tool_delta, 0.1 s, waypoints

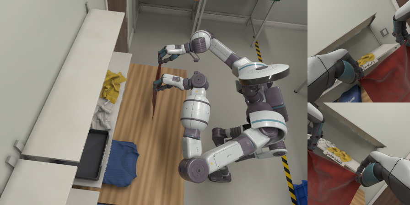R 123 1038 1076, -51 86 1, -86 -51 1, 0, tips 23 57 152, 31 73 154, 5 65 154. L 101 1038 851, -50 86 9, 85 51 -16, 0, tips 17 -59 151, 35 -60 154, 6 -73 153. Base. Camera 2194, 5 81 58, 100 -7 0

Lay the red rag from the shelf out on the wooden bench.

R526487539500500500500t501519491i499488496m501491496 L472516538500500500500t507483493i494514494m500503499 B500500500
